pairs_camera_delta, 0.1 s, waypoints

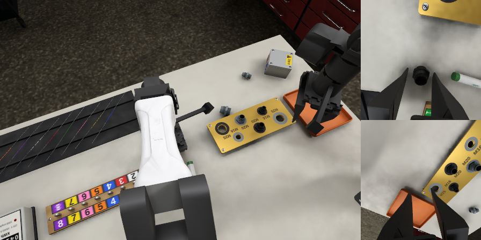R 318 4 569, 2 47 88, -92 -33 20, 41. L -3 64 642, 2 47 88, 34 83 -45, 51. Camera 612, -3 -47 -88

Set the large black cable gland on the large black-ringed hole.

R: position x=-1 y=+0 z=+0 rotation rx=+0.2 ry=+0.0 rz=+0.5 | L: rotation rx=+0.2 ry=+0.0 rz=+0.5 grip=-32
